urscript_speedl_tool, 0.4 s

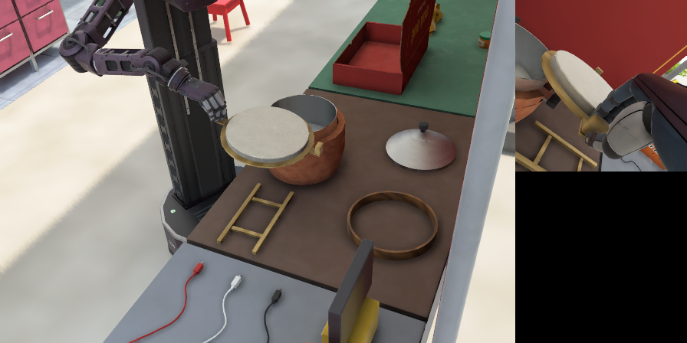R -167 763 1189, 31 93 -17, 83 -36 -42, 11, tips 12 28 104, 17 51 105, 4 52 106, -10 45 102, -23 47 91. Base. Camera 1015, -5 63 78, 100 9 0

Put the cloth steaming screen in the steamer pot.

speedl(in_tool([0.226, 0.022, 0.015, 0.01, 0.01, 0.01]), a=5)
rq_move(255)
set_thumb([0.000, 0.000, 0.000])
set_index([0.000, 0.000, 0.000])
set_middle([0.000, 0.000, 0.000])
set_ring([0.000, 0.000, 0.000])
set_little([0.000, 0.000, 0.000])
set_base([0.000, 0.000, 0.000])
